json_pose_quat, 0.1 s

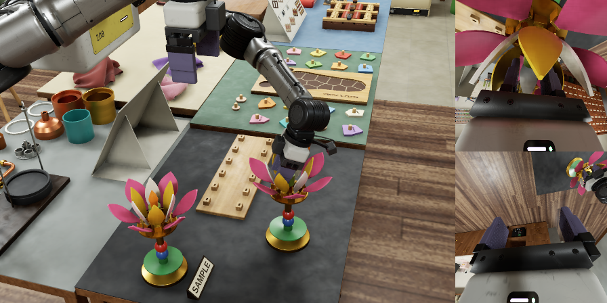R 469 -388 650, 0 0 -100, 0 100 0, 94. L 538 -73 221, -35 -11 -93, 34 -94 -1, 39. Base. Camera 761 -1086 975, -28 79 -55, 95 31 -5
{"right": {"position": [0.469, -0.388, 0.650], "rotation": [0.000, 0.000, 1.000, 0.000], "gripper": 0.094}, "left": {"position": [0.538, -0.073, 0.221], "rotation": [0.027, 0.968, 0.169, -0.183], "gripper": 0.039}, "base": [0.000, 0.000, 0.000]}

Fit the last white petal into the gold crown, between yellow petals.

{"right": {"position": [0.469, -0.389, 0.650]}, "left": {"position": [0.537, -0.073, 0.220], "gripper": 0.051}}
